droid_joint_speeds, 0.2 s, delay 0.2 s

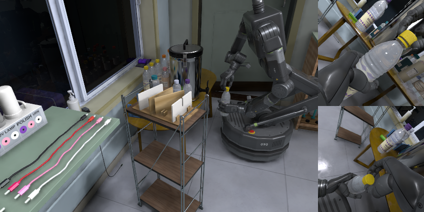R joints 34 15 -84 127 -11 -90 51, 263 73 546, -1 1 -100, 82 57 0, 24, tips 14 28 124, 23 67 125, 6 67 125, -10 42 56, -22 41 51. L joints -6 13 -40 65 24 57 68, 284 42 419, 53 -85 -1, -85 -53 -3, 27, tips 16 -22 124, 24 -74 128, 5 -54 117, -13 -54 118, -28 -91 108. Torso joints 97. Base. Camera 519 1562 1278, 14 -85 -51, -99 -12 -6

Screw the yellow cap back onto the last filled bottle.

[0.00, -0.01, 0.00, 0.00, -0.01, -0.01, 0.00, 0.91, -0.003, -0.025, 0.008, -0.002, 0.014, 0.002, -0.005, 0.009, -0.001, 0.000, 0.000, 0.000, 0.000, 0.000, 0.000, -0.08, -0.33, 0.22, -0.12, 0.16, 0.21, -0.22, 0.87, 0.000, 0.000, 0.000, 0.000, 0.000, 0.000, 0.000, 0.000, 0.000, 0.000, 0.000, 0.000, 0.000, 0.000, 0.000, 0.000, 0.000, 0.000, 0.00]
